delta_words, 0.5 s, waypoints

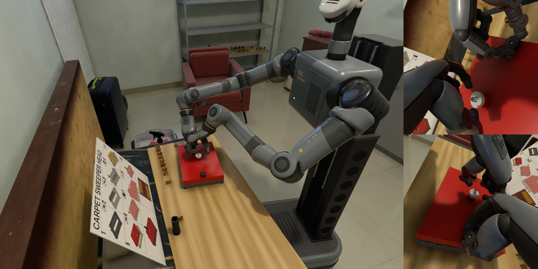R -51 670 931, 20 98 -2, -9 0 -100, 17, tips 17 28 123, 25 61 124, 6 62 124, -14 43 56. L -39 661 812, 2 95 -31, 99 -7 -13, 23, tips 17 -19 108, 26 -72 109, 6 -44 72, -13 -41 64. Base. Camera 748, -2 56 83, 100 3 0

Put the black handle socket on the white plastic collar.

R right 0 tipaway 0 close 15t501509498i500496499m500494498r500500500 L up 32 cw 1 tipleft 1 open 8t500505502i500493502m500500503r500500502 B500500500
